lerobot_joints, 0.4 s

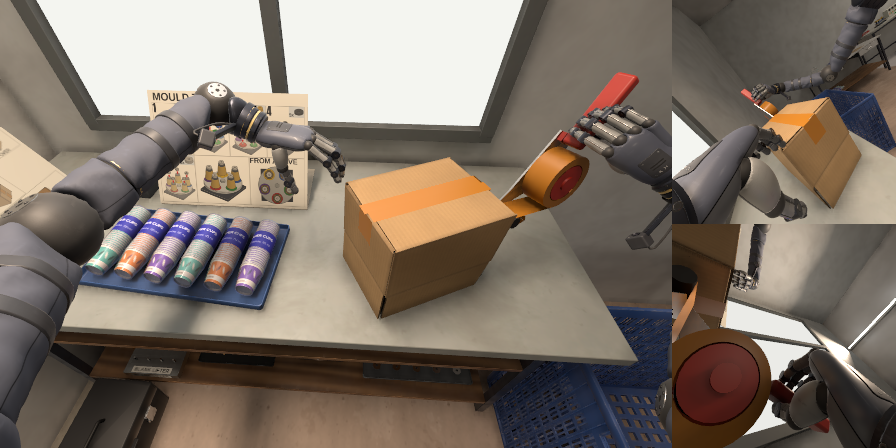R joints 38 35 13 64 122 -72 -135, 669 -404 1099, 95 32 -5, -24 80 55, 17, tips 13 29 125, 22 60 125, 5 60 125, -12 60 121, -27 59 109. L joints 76 27 -67 54 130 -79 -73, 614 75 1008, -11 -42 -90, 7 90 -43, 83, tips 15 2 124, 21 -94 126, 4 -98 125, -12 -98 122, -27 -92 108. Torso joints 678. Base. Head 4 46. Camera 132 5 1391, 69 4 -72, 6 -100 0
{"right_j1.pos": 37.5, "right_j2.pos": 35.2, "right_j3.pos": 12.7, "right_j4.pos": 63.7, "right_j5.pos": 121.5, "right_j6.pos": -72.3, "right_j7.pos": -135.3, "right_grip.pos": 17, "right_thumb_x.pos": 12.8, "right_thumb_y.pos": 28.7, "right_thumb_z.pos": 124.8, "right_index_x.pos": 21.9, "right_index_y.pos": 60.0, "right_index_z.pos": 124.8, "right_middle_x.pos": 4.6, "right_middle_y.pos": 60.4, "right_middle_z.pos": 124.8, "right_ring_x.pos": -12.4, "right_ring_y.pos": 60.2, "right_ring_z.pos": 120.7, "right_little_x.pos": -27.5, "right_little_y.pos": 59.1, "right_little_z.pos": 109.0, "left_j1.pos": 76.0, "left_j2.pos": 26.7, "left_j3.pos": -66.6, "left_j4.pos": 54.0, "left_j5.pos": 130.4, "left_j6.pos": -79.4, "left_j7.pos": -72.7, "left_grip.pos": 86, "left_thumb_x.pos": 15.1, "left_thumb_y.pos": 2.1, "left_thumb_z.pos": 124.4, "left_index_x.pos": 21.1, "left_index_y.pos": -94.2, "left_index_z.pos": 125.5, "left_middle_x.pos": 3.8, "left_middle_y.pos": -97.6, "left_middle_z.pos": 125.1, "left_ring_x.pos": -12.4, "left_ring_y.pos": -97.9, "left_ring_z.pos": 121.6, "left_little_x.pos": -27.0, "left_little_y.pos": -91.7, "left_little_z.pos": 108.2, "t1.pos": 678.1, "forward.pos": 0.0, "left.pos": 0.0, "turn_left.pos": 0.0, "pan.pos": 3.5, "tilt.pos": 45.8}

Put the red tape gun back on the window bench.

{"right_j1.pos": 28.8, "right_j2.pos": 33.0, "right_j3.pos": 13.8, "right_j4.pos": 63.9, "right_j5.pos": 120.5, "right_j6.pos": -65.2, "right_j7.pos": -136.6, "right_grip.pos": 1, "right_thumb_x.pos": 12.8, "right_thumb_y.pos": 59.7, "right_thumb_z.pos": 112.8, "right_index_x.pos": 20.9, "right_index_y.pos": 48.9, "right_index_z.pos": 120.8, "right_middle_x.pos": 4.8, "right_middle_y.pos": 53.8, "right_middle_z.pos": 122.2, "right_ring_x.pos": -11.8, "right_ring_y.pos": 55.9, "right_ring_z.pos": 119.4, "right_little_x.pos": -26.7, "right_little_y.pos": 56.7, "right_little_z.pos": 108.4, "left_j1.pos": 64.8, "left_j2.pos": 39.3, "left_j3.pos": -61.9, "left_j4.pos": 76.0, "left_j5.pos": 130.4, "left_j6.pos": -65.2, "left_j7.pos": -79.1, "left_grip.pos": 71, "left_thumb_x.pos": 15.2, "left_thumb_y.pos": -6.1, "left_thumb_z.pos": 124.5, "left_index_x.pos": 21.1, "left_index_y.pos": -88.5, "left_index_z.pos": 125.5, "left_middle_x.pos": 3.8, "left_middle_y.pos": -89.5, "left_middle_z.pos": 125.1, "left_ring_x.pos": -12.4, "left_ring_y.pos": -89.7, "left_ring_z.pos": 121.6, "left_little_x.pos": -27.6, "left_little_y.pos": -86.4, "left_little_z.pos": 109.2, "t1.pos": 678.2, "forward.pos": 0.0, "left.pos": 0.0, "turn_left.pos": 0.0, "pan.pos": 3.5, "tilt.pos": 45.8}
